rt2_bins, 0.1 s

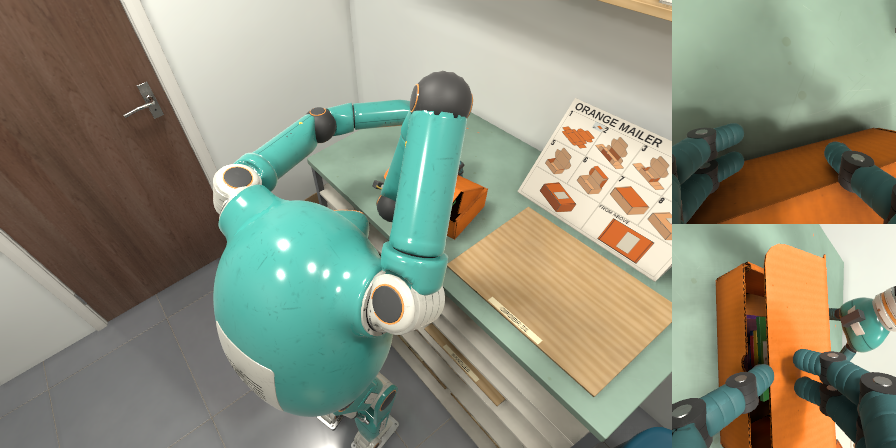R 394 4 164, 75 29 -59, 62 -2 78, 14, tips 0 -16 145, 12 15 146, -12 15 146. L 613 12 61, 16 -31 -94, -24 -93 27, 59, tips 0 39 145, 12 -37 147, -12 -38 146. Base. Camera -281 -439 979, 43 50 -75, 65 -75 -12

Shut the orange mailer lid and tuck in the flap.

0 133 128 130 126 120 128 226 128 128 128 128 128 128 128 128 128 128 128 128 128 128 128 135 128 128 128 128 128 128 128 128 128 128 128 128
